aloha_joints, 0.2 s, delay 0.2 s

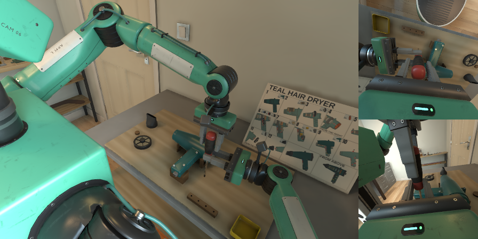R joints 33 60 -42 109 153 -63 95, 471 -176 176, -17 99 0, 99 17 -1, 25. L joints 120 -8 -108 85 125 -74 86, 472 -175 221, -3 1 -100, -5 100 2, 43. Torso joints 572. Base. Camera 39 -394 651, 64 51 -58, 63 -77 2
[2.102, -0.132, -1.880, 1.489, 2.173, -1.297, 1.498, 0.40, 0.577, 1.043, -0.732, 1.911, 2.669, -1.091, 1.656, 0.23, 0.572, 0.000, 0.000, 0.000]

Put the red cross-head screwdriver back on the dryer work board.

[2.131, -0.132, -1.881, 1.482, 2.202, -1.306, 1.484, 0.45, 0.578, 1.044, -0.731, 1.913, 2.670, -1.091, 1.656, 0.00, 0.571, 0.000, 0.000, 0.000]
